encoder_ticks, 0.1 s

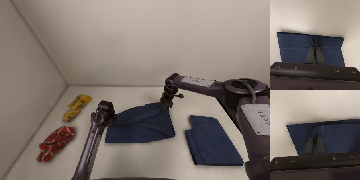R joints 86 28 -117 65 -62 9 37, 573 -232 852, 0 0 -100, -100 -5 0, 9. L joints -1 -2 -7 103 -8 -103 -73, 441 162 842, 0 0 -100, 100 4 0, 5. Torso joints 791. Base. Head 0 46. Camera 137 -1 1503, 69 0 -72, 0 -100 0
3029,2372,720,2786,1338,2146,2465,9,2040,2029,1970,3224,1953,877,1221,5,791,0,0,2048,2049,2569

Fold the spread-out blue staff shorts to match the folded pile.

3009,2335,714,2713,1348,2165,2442,5,2046,2030,1970,3211,1954,888,1224,3,791,0,0,2048,2049,2570
